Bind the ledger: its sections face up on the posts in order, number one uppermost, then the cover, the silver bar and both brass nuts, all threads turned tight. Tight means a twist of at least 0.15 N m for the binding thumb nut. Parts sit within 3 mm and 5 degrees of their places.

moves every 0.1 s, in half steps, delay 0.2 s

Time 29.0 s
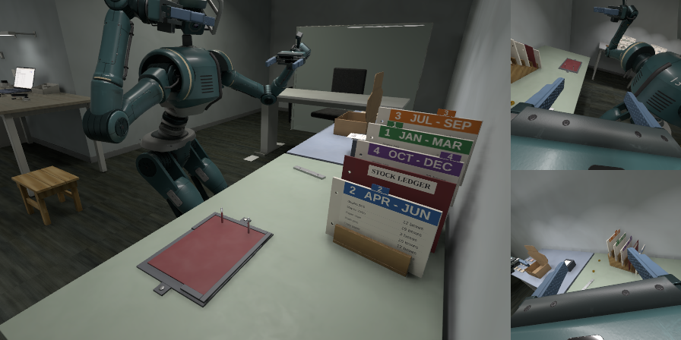C524 R470485446598517494494502400110e405545424 L523515550448523418415496553110e517556634

hold
B501499498
B504495493
B508489486
B512484479
B515479472
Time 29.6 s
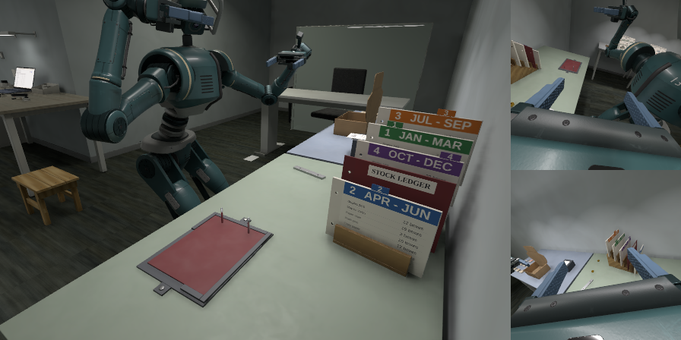C524 R470485445598517493492502400110e405545423 L524515547447523419416496554110e518556632

B518475466
B521471461
B523468458
B524465454
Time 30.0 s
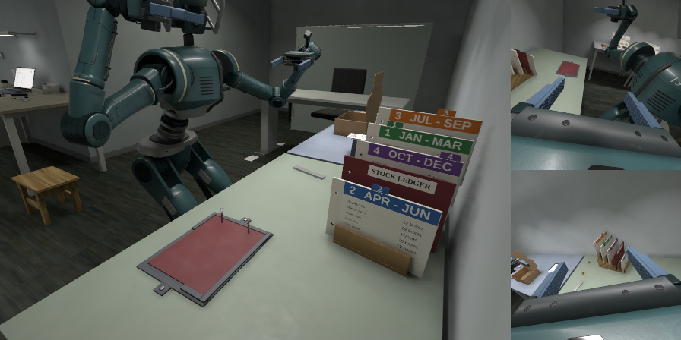C524 R463485430597517484483502401110e398545415 L527515527440523424421496561110e528556614

B525463452
B526462451
B526463450
B525464451
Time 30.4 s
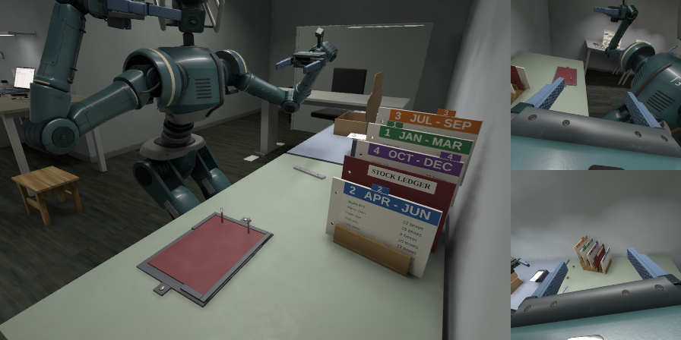C524 R451485407594517470469502405110e384545403 L528515495429523433431496572110e541556582

B524465453
B523467456
B522469460
B519473465
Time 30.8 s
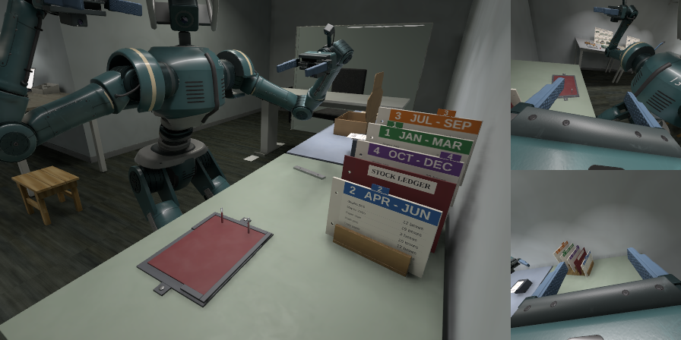C524 R435485387588517457456502410110e369545392 L524515462420523444442496581110e550556546

B516478470
B513483476
B509488483
B505493490
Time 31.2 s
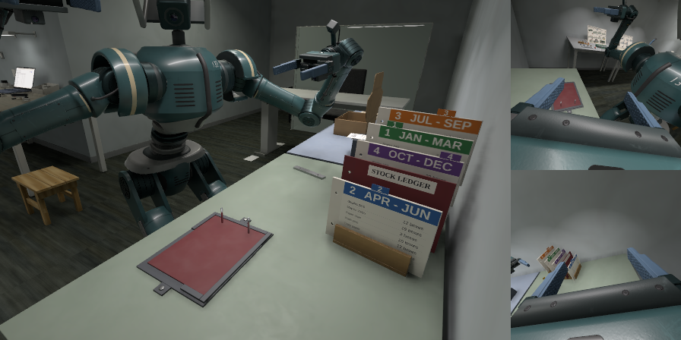C524 R423485374584517448447502415110e356545385 L518515439415524453451496587110e553556518

hold
hold
hold
hold
